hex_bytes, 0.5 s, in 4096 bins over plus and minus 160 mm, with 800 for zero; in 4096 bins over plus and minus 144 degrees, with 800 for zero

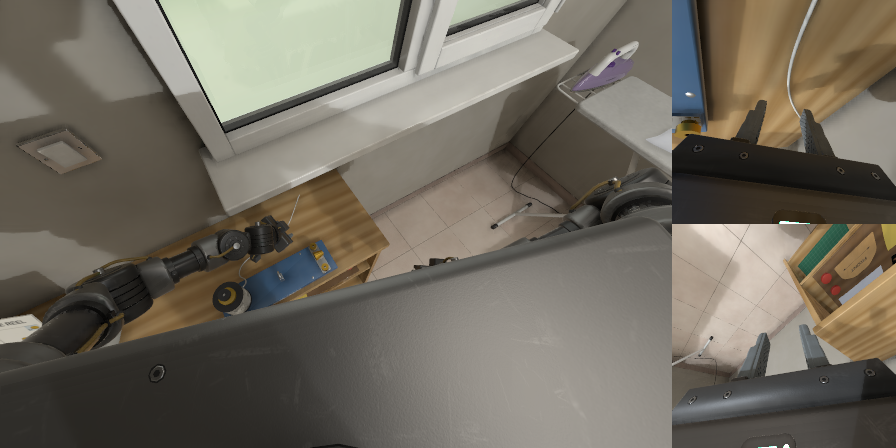R 257 734 197, -5 95 31, -99 -8 8, 40. L -180 800 372, 12 84 52, -65 -33 68, 46. Base. Camera 848, 0 90 44, 100 0 0

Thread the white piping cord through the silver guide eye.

800800800800800800A265BC99BA097CC7C1636957800800800
